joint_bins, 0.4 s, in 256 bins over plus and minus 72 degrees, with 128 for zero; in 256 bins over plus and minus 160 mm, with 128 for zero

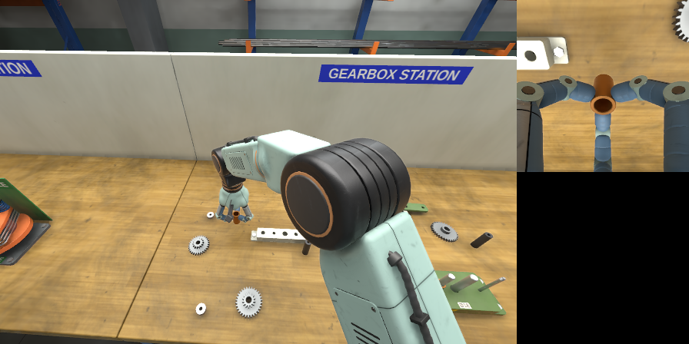R joints -33 35 81 -6 57 -24, 468 314 71, 0 0 -100, 50 87 0, 20, tips 0 -18 132, 16 9 131, -16 10 132. Torso joints 250. Base. Camera 58 215 645, 75 4 -66, 6 -100 0

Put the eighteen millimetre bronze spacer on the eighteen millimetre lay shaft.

139 108 153 129 121 116 9 128 129 126 127 127 127 129 127 127 128 128 128 128
